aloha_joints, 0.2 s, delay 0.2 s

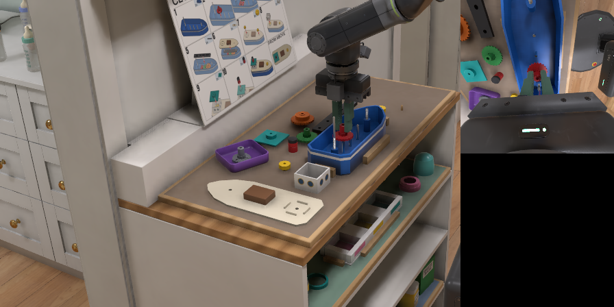R joints 12 25 95 0 61 86, 461 -155 95, 0 0 -100, -99 14 0, 14. Torso joints 366. Base. Camera -49 1303 857, 43 -77 -47, -89 -44 -8
[0.217, 0.430, 1.650, 0.000, 1.061, 1.495, 0.12, 0.366, 0.000, 0.000, 0.000]

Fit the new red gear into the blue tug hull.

[0.217, 0.439, 1.659, 0.000, 1.044, 1.495, 0.00, 0.366, 0.000, 0.000, 0.000]
